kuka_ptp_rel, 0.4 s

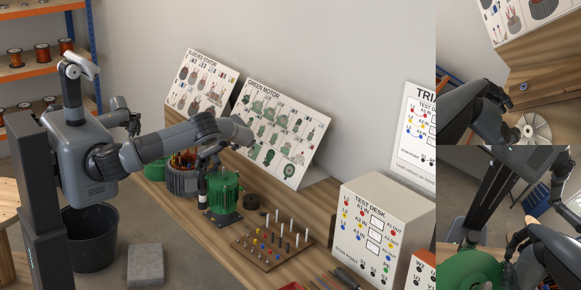R joints 103 39 -124 71 -19 79 49, 513 -49 186, 0 1 -100, -87 49 0, 0, tips 16 34 108, 25 54 109, 6 45 64, -14 43 56. L joints -17 52 7 120 22 -79 61, 452 506 119, 0 0 -100, -70 -72 1, 36, tips 17 -20 123, 26 -73 125, 6 -73 125, -13 -40 67. Torso joints 661. Base. Camera -403 -1595 1292, 46 74 -48, 85 -53 0

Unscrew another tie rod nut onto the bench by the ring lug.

R: PTP_REL {A1 0.37, A2 -6.97, A3 0.80, A4 -7.06, A5 -8.20, A6 11.57, A7 -17.34}
L: PTP_REL {A1 -0.03, A2 0.00, A3 0.01, A4 0.08, A5 -0.03, A6 -0.05, A7 0.03}
L: GRIP(36.4)
